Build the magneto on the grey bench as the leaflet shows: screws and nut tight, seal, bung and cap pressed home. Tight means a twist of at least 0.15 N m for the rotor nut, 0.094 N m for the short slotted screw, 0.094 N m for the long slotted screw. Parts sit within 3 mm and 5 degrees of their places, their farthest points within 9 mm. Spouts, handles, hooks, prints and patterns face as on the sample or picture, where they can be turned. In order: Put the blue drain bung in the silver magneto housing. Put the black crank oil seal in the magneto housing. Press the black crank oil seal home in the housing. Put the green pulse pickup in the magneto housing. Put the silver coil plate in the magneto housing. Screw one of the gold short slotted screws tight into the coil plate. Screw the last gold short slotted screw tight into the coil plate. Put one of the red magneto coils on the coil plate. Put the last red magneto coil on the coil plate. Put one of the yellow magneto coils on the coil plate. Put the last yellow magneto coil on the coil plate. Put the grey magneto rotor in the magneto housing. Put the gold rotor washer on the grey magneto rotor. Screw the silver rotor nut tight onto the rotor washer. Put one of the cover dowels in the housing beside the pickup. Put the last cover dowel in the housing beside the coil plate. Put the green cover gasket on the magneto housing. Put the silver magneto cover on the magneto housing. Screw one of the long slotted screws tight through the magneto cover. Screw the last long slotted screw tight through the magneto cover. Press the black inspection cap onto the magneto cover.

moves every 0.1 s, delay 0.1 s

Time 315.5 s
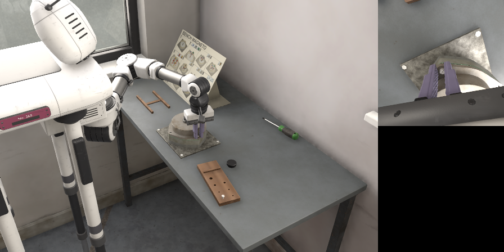C535 R510751590500600501410500457013e437697642

R502500502500440500500
R501500503500454500500
R501500502500471500500
R500500501500487500500
hold
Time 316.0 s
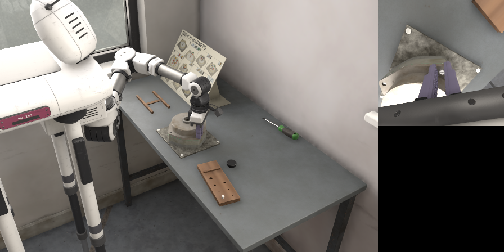C535 R511751591500600501476501403013e436690640

hold
R500500499500510500487
R499500498500523500500
R499501498500540500500
R498501498500554500500
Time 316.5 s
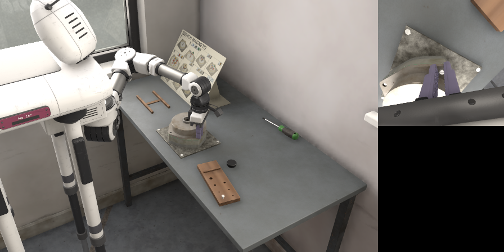C535 R511751590500600501466501406010e437691641

R497501498500561500500
R497501498500563500500
R497501499500563500500
R497500500500561500500
R498500501500546500500
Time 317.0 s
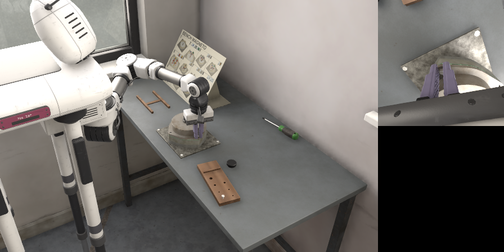C535 R509751589500600501402500481009e437699642

R499500501501527500510
R501500501501503500504
R502500500500482500500
R503500501500461500500e501495499
R503501501500446500500
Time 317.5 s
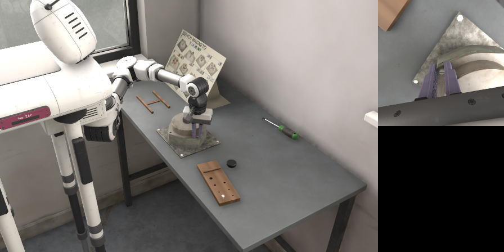C535 R509751589500600501401500515018e437701642

R503500501500438500500
R503500502500437499500
R503500502500437499500
R502500503500440500500
R501499502500454500500
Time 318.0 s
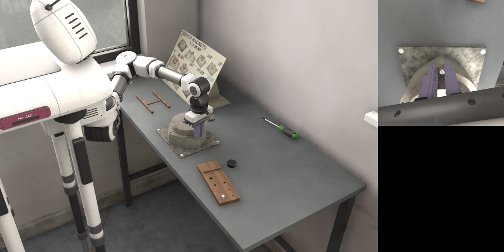C535 R510751590500600501437501422013e437694641

R501500501500473500487
R500500500500497500500
R500500499500517500500
R499500498500539500500
R498500497500554500500
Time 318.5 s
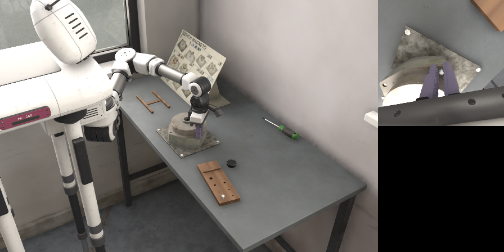C535 R511751590500600501466501406010e437691641

R497500498500562500500
R497500498500563500500
R497500499500563501500
R497500500500560501500
R498500500500546500500
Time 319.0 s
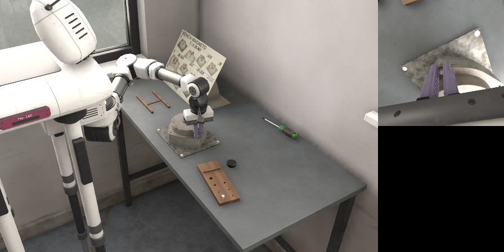C535 R509751589500600501402500482009e437699642

R499500501500527500510
R501500501500503500504
R502500500500482500500
R503500501500461499500
R504500501500446499500e500489498
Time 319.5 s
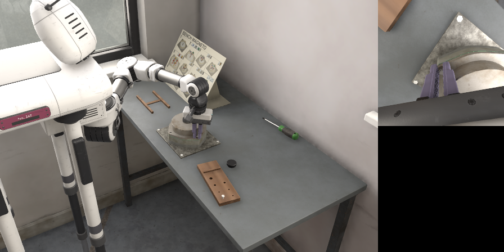C535 R509751589500600501401500515014e437701642

R503500501500438500500e500488498
R503500501500437500500
R503500502500437500500
R502500503500439500500
R501500503500454500500
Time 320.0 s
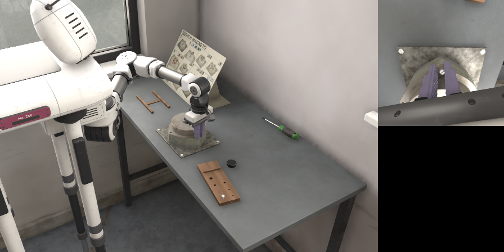C535 R510751590500600501437501422013e437694641

R501500502500471499500
R500500501500487500500
R500500500500496500500
hold
hold
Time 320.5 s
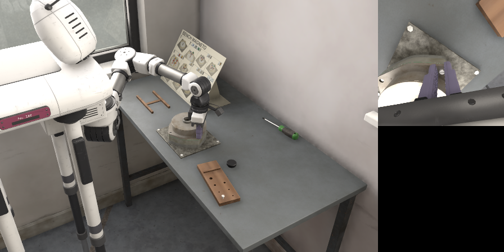C535 R511751591500600501480501402013e436690640

R499500499500510500487
R499500499500523500500
R499500498500540500500
R499500497500554500500
R498500497500561500500
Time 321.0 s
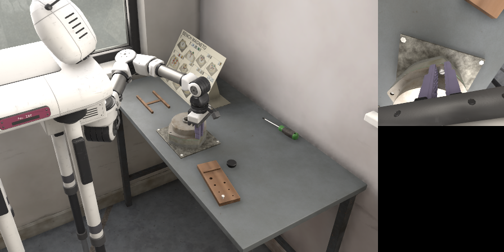C535 R510751590500600501443501418011e437693641

R498500498500563500500
R497500499500563500500
R497500499500560500500
R498500500500546500500
R499500500500527500510
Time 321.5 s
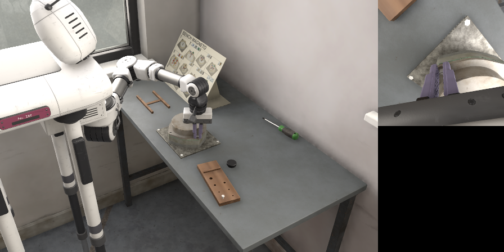C535 R509751589500600501401500511009e437701642

R501500500500503500504
R502500500500483500500
R503500500500461500500e502492498
R503500500500446500500
R503500501500438500500
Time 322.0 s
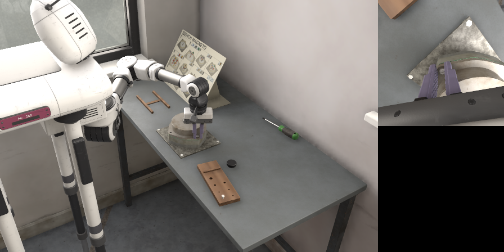C535 R509751589500600501401500489013e437700642

R503500502500437500500
R503500503500437500500
R502500503500440499500
R501499502500454499500
R500500501500473500487
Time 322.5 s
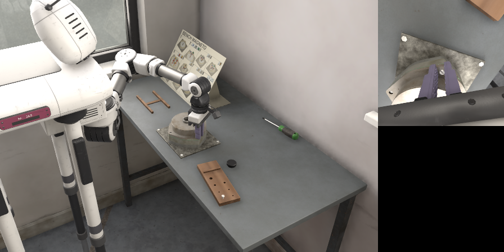C535 R511751590500600501463501407013e437692641

R500500500500497500500e500503501
R500500499500517500500
R499500498500539500500
R498500497500554500500
R498500497500562500500
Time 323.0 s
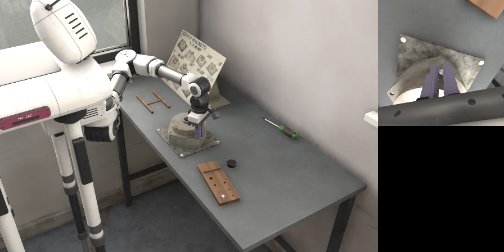C535 R510751590500600501443501418009e437693641

R497500498500563501500
R497500499500563501500
R497500499500560501500
R498500500500546500500
R499500500500527500510
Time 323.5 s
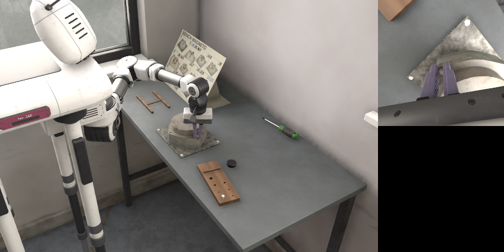C535 R509751589500600501401500511009e437701642

R501500500500503500504
R502500500500483500500
R503500500500461500500
R504500500500445499500
R504500501500438499500
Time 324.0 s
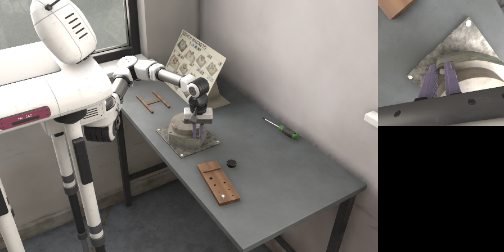C535 R509751589500600501401500489013e438700642

R503499502500437499500e498487498
R502499503500437500500
R502500503499439500500
R501500503500454499500
R501500501500471499500
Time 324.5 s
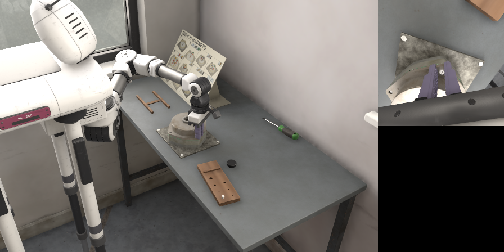C535 R511751590500600501463501407013e437693641

R500500500500487500500
hold
hold
R499500500500510500487
R499500500500523500500
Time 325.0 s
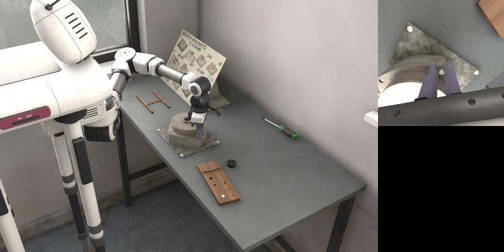C535 R511751591500600501479501402013e436691640

R499501499500540500500
R499501498500554500500
R498501498500562500500
R497501498500563500500
R497501499500563501500
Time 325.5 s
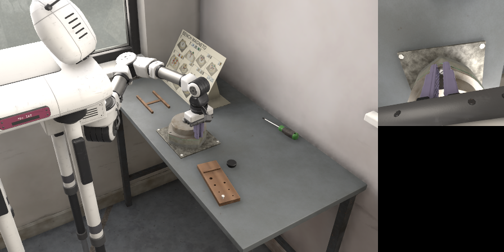C535 R510751590500600501413501450009e437696642

R497501500500560501500
R498500500500546500500
R499500500500527500510
R501500500500503500504
R502500500500483500500
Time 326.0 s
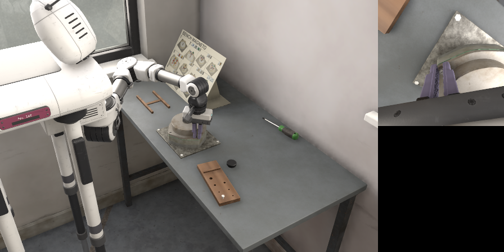C535 R508751590500600501403500525010e437702643

R502500500500461500500e500493499
R503500500500446500500
R503500501500439499500
R503500502501437499500
R502500503500437500500
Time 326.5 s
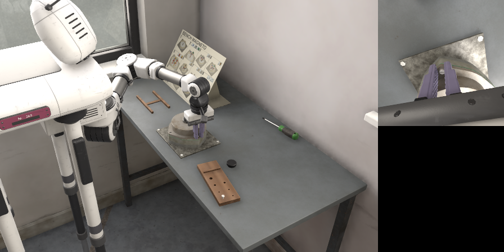C535 R510751590500600501415501447013e437698642

R502500503500439500500
R501500503500454500500
R501500501500473499487
R500500500500497500500e500503501
R500500499500518500500
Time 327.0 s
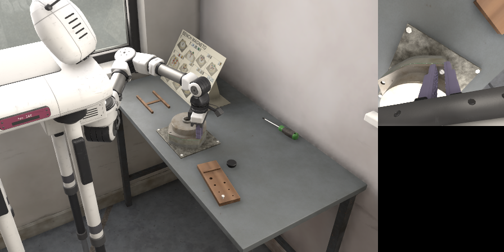C535 R511751591500600501477501403013e436690640

R499500498500539500500
R498500498500554500500
R498500498500562500500
R497500498500563500500
R497500499500563501500
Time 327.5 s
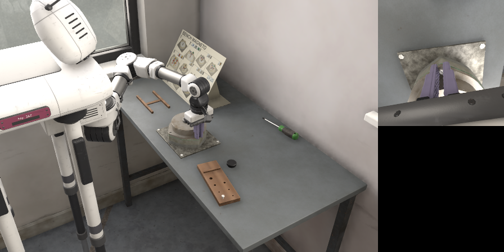C535 R510751590500600501413501450009e437697642

R497500500500560501500
R498500500500546500500
R499500500500527500510
R501500500500503500504
R502500500500483500500
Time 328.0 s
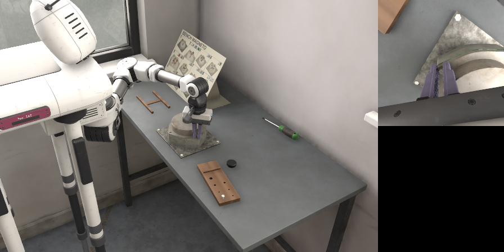C535 R508751589500600501403500525009e437703643

R503500500500461500500
R504500501500445499500
R504500501500438499500e499487498
R503500502500437500500e499487498
R502500502500437500500
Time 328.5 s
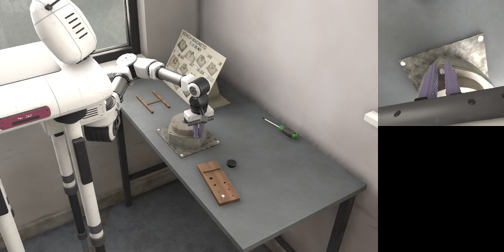C535 R510751590500600501415500447013e437698642

R502500503500439500500
R501500502500454499500
R501500502500471499500
R500500501500487500500
hold
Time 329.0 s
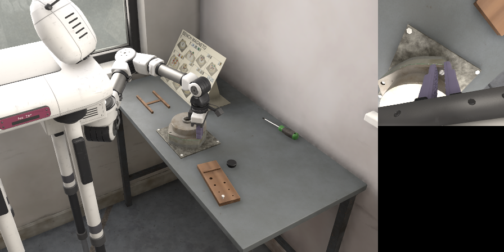C535 R511751591500600501479501402013e436691641

hold
hold
R499500500500502500500
R498500500500504500500
R498500500500508500500
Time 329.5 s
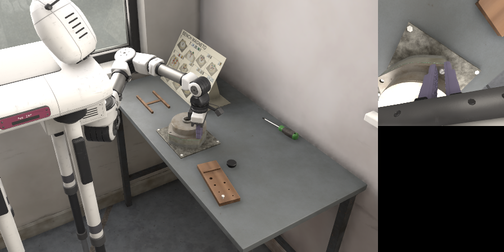C535 R511751591500600501478501402013e436691641

R499500500500511500500
R500500500500510500500
R500500500500506500487
R500500499500503500500
hold
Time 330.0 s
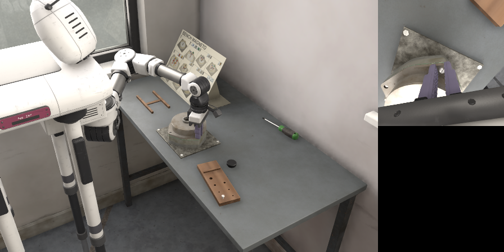C535 R510751591500600501465501406013e436692641

R500500500
hold
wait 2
R500500500500502500500
R500500500500507500500
R499500499500526500500
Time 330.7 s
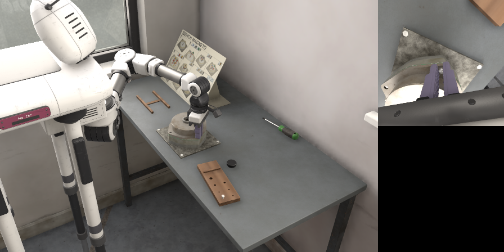C535 R510751591500600501464501407009e436692641

R499500499500547500500
R498500499500558501500
R498500499500560501500
R498500499500560500500
R498500500500556500500e502517502
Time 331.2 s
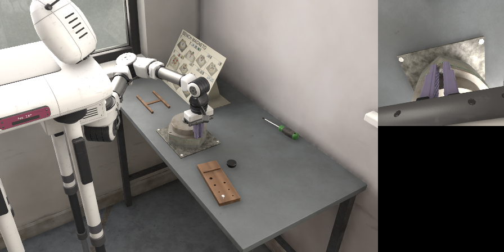C535 R509751590500600501409500458009e437698642

R499500500500538500500
R500500500500518500510
R500500500500505500504
hold
hold
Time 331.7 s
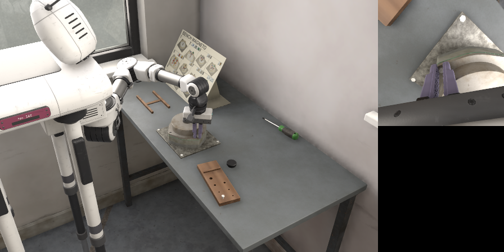C535 R509751590500600501401500513009e437703643

hold
hold
hold
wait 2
R501497500500476500500
R502495500500452500500
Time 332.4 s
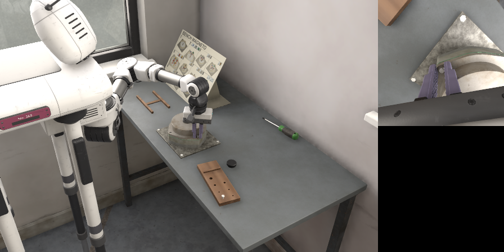C535 R509751590500600501401500513013e437702643

R502496501500441500500
R502498501500445500487
R501500501500463500500
R501500500500483499500
hold
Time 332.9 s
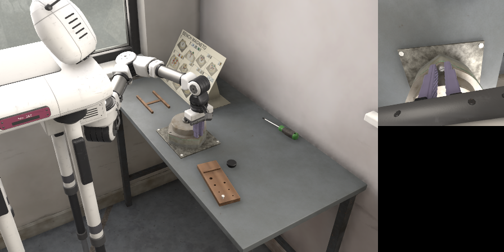C535 R510750590500600501424500435013e437695641

R500501500
R500505500
R500509500
R500511500
R501515501500504501500
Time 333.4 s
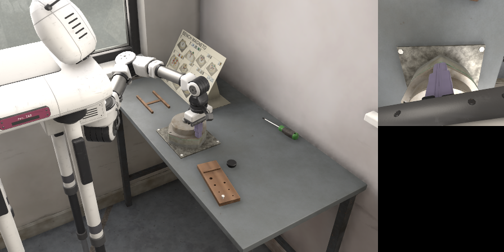C535 R510750590501600501426501433000e436695642

R500516500500523501500
R499517500500544501500
R499517500499557501500
R498516501499557501500
R499511501500538501500
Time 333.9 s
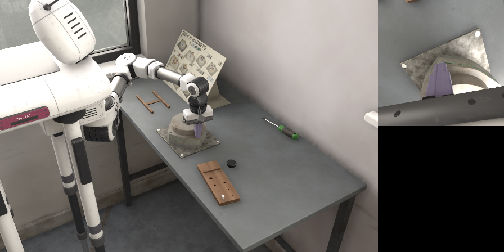C535 R509750590501600501403501476000e437698642

R499505502500516501500
R500499502
R500494502500501500513
R500492501
R500494500
